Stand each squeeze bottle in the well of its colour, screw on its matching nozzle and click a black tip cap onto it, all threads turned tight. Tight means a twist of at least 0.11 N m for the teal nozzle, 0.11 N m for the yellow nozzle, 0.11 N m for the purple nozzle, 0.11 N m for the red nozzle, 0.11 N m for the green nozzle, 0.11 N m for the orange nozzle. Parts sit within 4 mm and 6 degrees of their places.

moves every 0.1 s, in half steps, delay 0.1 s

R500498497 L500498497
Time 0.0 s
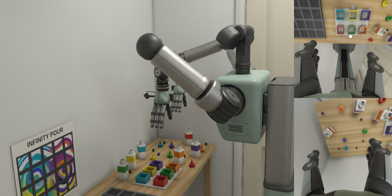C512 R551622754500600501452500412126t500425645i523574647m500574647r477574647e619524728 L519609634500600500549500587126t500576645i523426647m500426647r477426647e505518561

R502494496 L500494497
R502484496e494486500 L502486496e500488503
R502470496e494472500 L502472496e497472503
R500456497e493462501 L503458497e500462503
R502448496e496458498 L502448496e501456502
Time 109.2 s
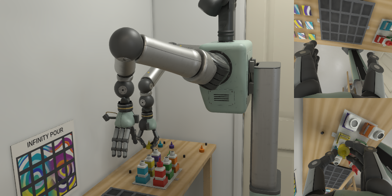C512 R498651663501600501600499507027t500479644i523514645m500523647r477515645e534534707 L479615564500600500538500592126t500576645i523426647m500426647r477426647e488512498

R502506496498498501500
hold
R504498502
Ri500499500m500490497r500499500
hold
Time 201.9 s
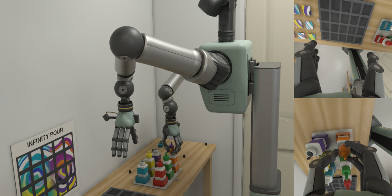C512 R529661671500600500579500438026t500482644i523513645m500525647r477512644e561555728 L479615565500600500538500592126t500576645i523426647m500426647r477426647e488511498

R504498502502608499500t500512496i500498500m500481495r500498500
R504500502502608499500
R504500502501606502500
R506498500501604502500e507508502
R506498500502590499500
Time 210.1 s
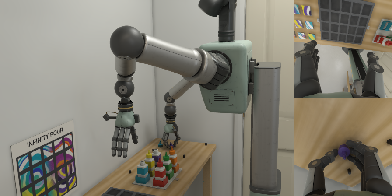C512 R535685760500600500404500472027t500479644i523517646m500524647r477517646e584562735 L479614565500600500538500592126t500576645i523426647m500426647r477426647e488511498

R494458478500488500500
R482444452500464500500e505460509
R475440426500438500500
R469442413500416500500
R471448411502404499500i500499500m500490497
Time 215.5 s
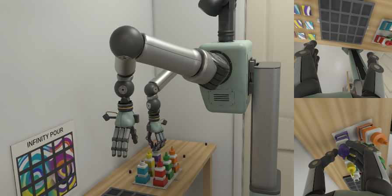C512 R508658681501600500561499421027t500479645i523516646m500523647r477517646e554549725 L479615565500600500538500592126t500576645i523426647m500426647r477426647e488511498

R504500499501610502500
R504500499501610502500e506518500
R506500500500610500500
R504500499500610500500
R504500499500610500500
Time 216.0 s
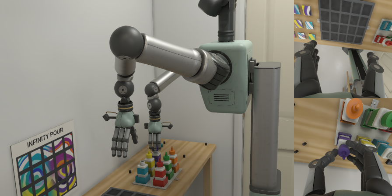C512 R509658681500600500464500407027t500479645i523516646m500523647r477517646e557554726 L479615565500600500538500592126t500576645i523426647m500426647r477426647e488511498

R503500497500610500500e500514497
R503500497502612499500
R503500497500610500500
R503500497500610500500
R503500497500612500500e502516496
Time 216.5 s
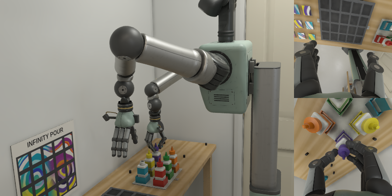C512 R509658681500600500401500484027t500479645i523516646m500523647r477517646e559559726 L479615565500600500538500592126t500576645i523426647m500426647r477426647e488511498

R502502499500608500500
R500500497500592500500
R502500499502572499500
R502500499502542499500
hold
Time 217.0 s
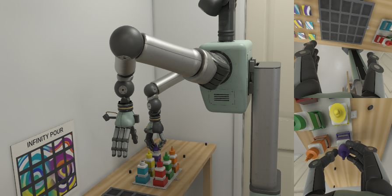C512 R509659680500600501416500555027t500479645i523516646m500523647r477517646e559563725 L479615565500600500538500592126t500576645i523426647m500426647r477426647e488511498

hold
hold
R503500500500502500500t500503499m500494499r500499500
R503500500500498500500t500499500m500499500r500500501
R503500500498468501500i500501500m500501500r500501500e496490501
R504500502498432501500t500499500r500502500
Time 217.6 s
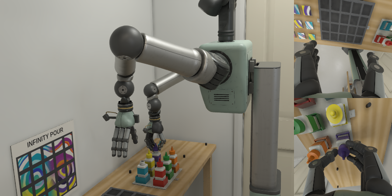C512 R509659680500600501415500552028t500478645i523516646m500524647r477517646e559562725 L479615565500600500538500592126t500576645i523426647m500426647r477426647e488511498

R504498502500406500500t500499500i500502500m500501500
R504498502500390500500t500498500i500502500m500501500r500502500
R503498503498386501500t500495500i500506500m500505500r500506500e492480499
R501498504498386501500t500494500i500509501r500508501
R500498503498384501500i500509501
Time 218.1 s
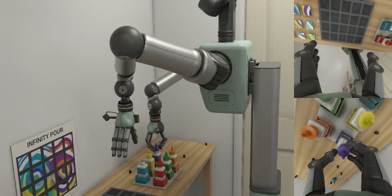C512 R509659681500600500407500462035t500475645i523520646m500527647r477521646e558557726 L479614565500600500538500592126t500576645i523426647m500426647r477426647e488511498

R501498502500384500500r500505501
R501498502500384500500m500499499r500503500e486478496
R500498500500384500500m500498499
R500498500498382501500
R500498500498386501500
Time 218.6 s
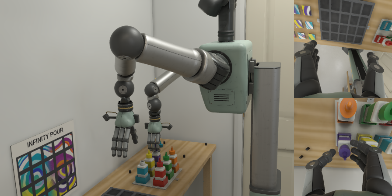C512 R508659681500600500491500400040t500471645i523527647m500529646r477527647e556553725 L479615565500600500538500592126t500576645i523426647m500426647r477426647e488511498

R498498501501382502500e483476493
R500498500501384502500
R500498497500386500500
R500498497500384500500
R500498497498386501500e484480490
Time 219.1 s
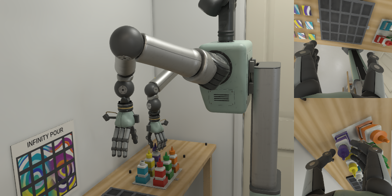C512 R508659681500600500584500446039t500471645i523527647m500528646r477527646e553547724 L479615565500600500538500592126t500576645i523426647m500426647r477426647e488511498

R503498497498384501500
R503498497500382500500
R503498497500382500500
R503500497500384500500e495494497 Le497500505
R503500497498384501500
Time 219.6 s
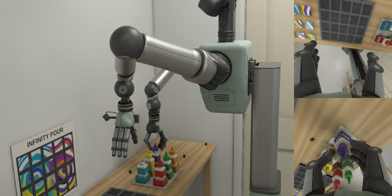C512 R508658681500600500587500550039t500471645i523527647m500528646r477527646e550542722 L479615565500600500538500592126t500576645i523426647m500426647r477426647e488511498

R504500499498384501500e501504502 Le498500501
R504498499498384501500
R506498500500384500500e501506502 Le498498504
R503498500500388500500
R504500502500404500500
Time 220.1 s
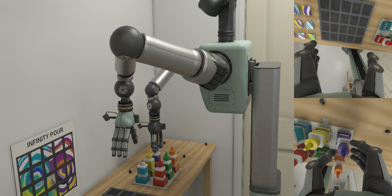C512 R508658680500600500496500600039t500471645i523527647m500528646r477527646e550542722 L479615565500600500538500592126t500576645i523426647m500426647r477426647e488511498

R503498500498424501500
R503498500498456501500
hold
hold
hold
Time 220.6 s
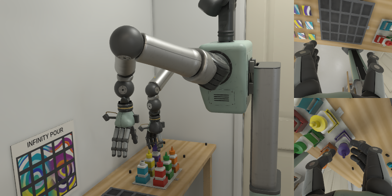C512 R508659680500600500452500588039t500471645i523527647m500528646r477527646e549540722 L479615565500600500538500592126t500576645i523426647m500426647r477426647e488511498

R499498498t500504500i500496500m500497500r500497500
Rt500507500i500493500m500494500r500493500
R499498498t500510500m500491500r500490500
Rt500505500i500495500m500490500r500495500
Ri500495500m500501500r500495500
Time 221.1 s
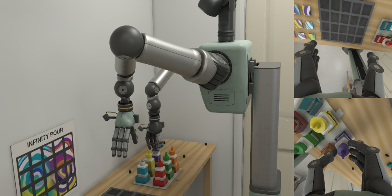C512 R508658680500600500452500588028t500477645i523521647m500523647r477520647e549540722 L479615565500600500538500592126t500576645i523426647m500426647r477426647e488511498

R503500500500506500500t500503499i500499500m500499500r500501500
R503500500500532500500t500506498i500499499m500498499r500499499
R500500500502564499500t500509497i500498499m500494498r500498499
R500498500502590499500
R500498500500608500500i500497499m500492498r500497499
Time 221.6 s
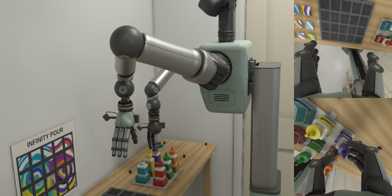C512 R507658680500600500492500600027t500480644i523518646m500525647r477518646e550543722 L479615565500600500538500592126t500576645i523426647m500426647r477426647e488511498

R500500500501616502500
R501500502501616502500m500491498e504518502
R501498502500614500500r500499500
R500498500500616500500
R501500502500616500500
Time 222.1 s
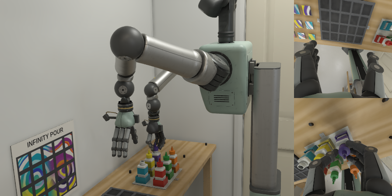C512 R507658680500600500585500553027t500480644i523516645m500525647r477516645e553549724 L479614565500600500538500592126t500576645i523426647m500426647r477426647e489512498

R501500502500616500500
R501498502500614500500
R503498500502618499500
R504500502502618499500e504516499
R504500502500614500500
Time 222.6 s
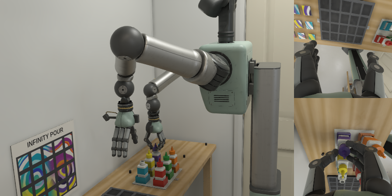C512 R507659681500600501586500449027t500480644i523516645m500525647r477516645e556555725 L479614565500600500538500592126t500576645i523426647m500426647r477426647e489511498

R503498500500616500500
R504500502500614500500
R503500500500616500500e504514499
R504500499500618500500
R504498499502616499500e496496498
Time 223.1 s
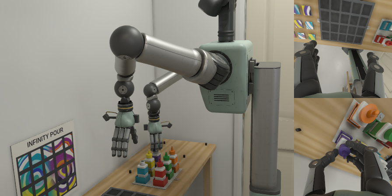C512 R507659681500600500495500400027t500480644i523516645m500525647r477516645e558560725 L479614565500600500538500592126t500576645i523426647m500426647r477426647e488511498

R504498499502616499500
R502498499500616500500e496498498
R504500499500616500500e497496500
R504498499500616500500
R503498497500618500500e497504497
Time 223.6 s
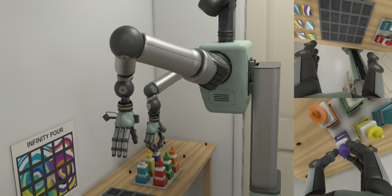C512 R508659681500600500409500458027t500480644i523516645m500525647r477516645e559559725 L479615565500600500538500592126t500576645i523426647m500426647r477426647e488511498

R503500497502614499500m500490497e492496497
R500498497502612499500
R502498499500598500500
R503500500500574500500e502508499
R503498500500542500500
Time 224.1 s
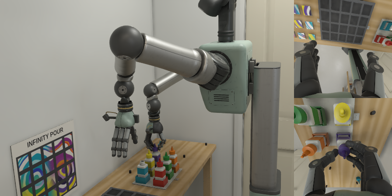C512 R508659681500600500412500548027t500480644i523516645m500525647r477516645e559561725 L479615565500600500538500592126t500576645i523426647m500426647r477426647e488511498

R502498499500516500500
hold
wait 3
Rt500503499m500495499
R503498500501498502500t500499500m500499500
R503498500501468502500i500501500m500501500r500501500
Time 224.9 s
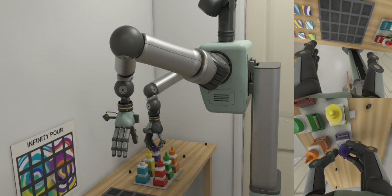C512 R508659680500600500416500554028t500480644i523516645m500525647r477516645e559561725 L479615565500600500538500592126t500576645i523426647m500426647r477426647e488511498

R503498500500434500500t500499500
R503498500500406500500t500499500i500502500m500501500r500502500
R503498503500392500500t500499500i500502500m500501500r500502500e493480501
R503500503500386500500t500494500i500506500m500505500r500506500
R501498502498386501500t500493500i500509501r500509501
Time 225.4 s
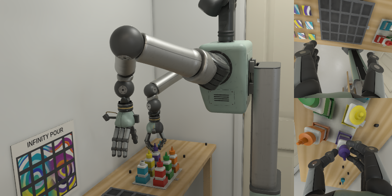C512 R508659681500600501402500482031t500478645i523517645m500527647r477517645e557557725 L479614565500600500538500592126t500576645i523426647m500426647r477426647e488511498

R501498502500384500500e490482498
R501498502500384500500i500506501m500501499r500506501
R500500500500384500500m500499500e486476496
R500500500500384500500m500498500
R500498500500384500500m500497500
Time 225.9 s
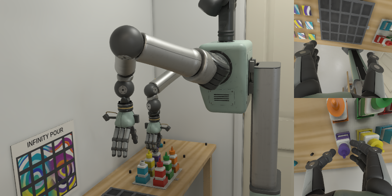C512 R508659681500600501471500404041t500471645i523526646m500530647r477526646e555552725 L479615565500600500538500592126t500576645i523426647m500426647r477426647e488511498

R501498502500386500500r500501500
R500498500498386501500e488476495
R502498499498382501500
R499498498500386500500
R500498497500384500500
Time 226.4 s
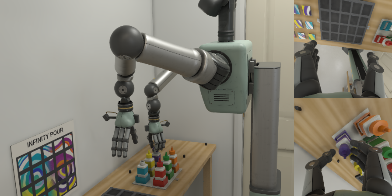C512 R507659681500600500571500429039t500471645i523527646m500528647r477527646e552546723 L479615565500600500538500592126t500576645i523426647m500426647r477426647e488511498

R503498497500384500500i500501500e482476489
R502498499500382500500e488484492 Le497502505
R502498499500384500500
R503500497498386501500e496498495
R503500497498384501500e501506502 Le497498505
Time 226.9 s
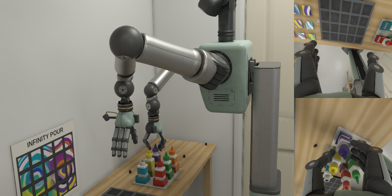C512 R507659681500600500596500529039t500471645i523527646m500528647r477527646e549542722 L479615565500600500538500592126t500576645i523426647m500426647r477426647e488511498

R504500499500382500500e500506500 Le500498503
R504498499500384500500e500506500 Le500502503
R504496499498384501500
R504498499498386501500e500502500 Le497502503
R504498499500388500500
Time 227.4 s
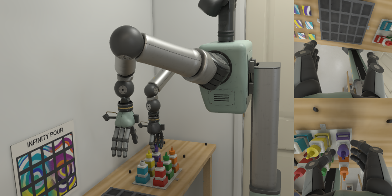C512 R507659681500600500517500598039t500471645i523527646m500528647r477527646e550543722 L479615565500600500538500592126t500576645i523426647m500426647r477426647e488511498

R506500500500404500500
R503498500498426501500
R503500500500458500500
R501498502500486500500
hold
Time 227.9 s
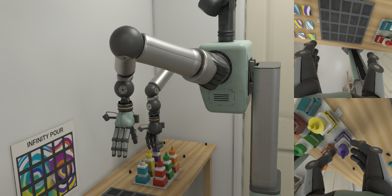C512 R508659680500600500452500588039t500471645i523527646m500528647r477527646e548541721 L479615565500600500538500592126t500576645i523426647m500426647r477426647e488511498

R503498500
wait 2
Rt500503500i500497500m500496500r500497500
R503500497t500506500i500494500m500493500r500494500
Rt500510500i500490500m500490500r500490500
Rt500501500i500499500m500499500r500499500
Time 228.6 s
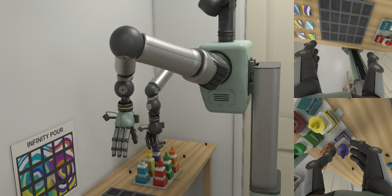C512 R508659680500600500452500588032t500474645i523524646m500524647r477524646e549541721 L479615565500600500538500592126t500576645i523426647m500426647r477426647e488511498

R503498500t500504499i500499500m500498499r500499500
R503498500500506500500t500506498i500500499m500496498r500500499
R503500500500532500500i500498499r500498499
R502500499500564500500t500508498i500496499m500494499r500496499
R500498500500592500500m500493499
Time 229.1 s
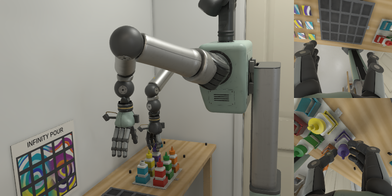C512 R508659680500600500467500594028t500478644i523521646m500524647r477521646e549543722 L479615565500600500538500592126t500576645i523426647m500426647r477426647e488511498

R500498500500608500500t500506498m500492498
R500498500502614499500m500491498
R501500502502616499500i500499500r500499500
R501500502501616502500m500490498e508520503
R501500502501616502500
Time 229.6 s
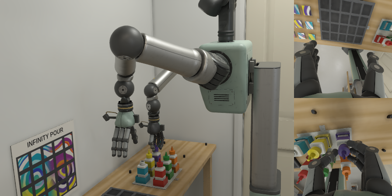C512 R508659680500600500555500584027t500479644i523518645m500524647r477518645e552548723 L479615565500600500538500592126t500576645i523426647m500426647r477426647e488511498

R501498502500616500500
R501498502500616500500
R501500502500616500500
R503500500500614500500e506518500
R503498500500616500500
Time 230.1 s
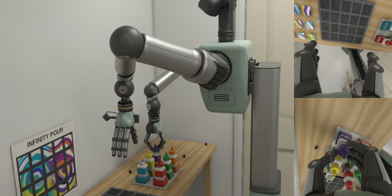C512 R507660681500600500598500479027t500479644i523518645m500524647r477517645e556555725 L479615565500600500538500592126t500576645i523426647m500426647r477426647e488511498

R504498502502614499500
R504500502500616500500
R504500502500616500500e506512500
R504498499500616500500
R503498500500614500500
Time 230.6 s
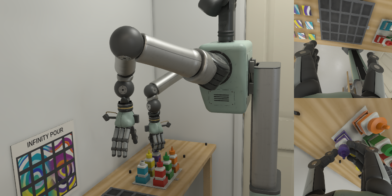C512 R508660681500600500527500404027t500479644i523518645m500524647r477517645e558559725 L479614565500600500538500592126t500576645i523426647m500426647r477426647e488511498

R504500499500616500500e497504497
R504500499500618500500
R504498499500616500500e497504497
R504500499500618500500e496498498
R503498497500618500500e492494497
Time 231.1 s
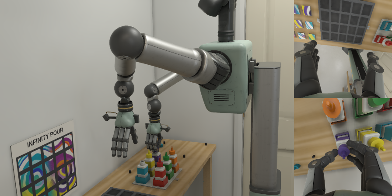C512 R508660681500600500428500431027t500479644i523518645m500524647r477517645e559560725 L479615565500600500538500592126t500576645i523426647m500426647r477426647e488511498

R503498497500616500500
R502498499500616500500e495500497
R502500499499612498500
R502498499500598500500e497504497
R504500499500574500500
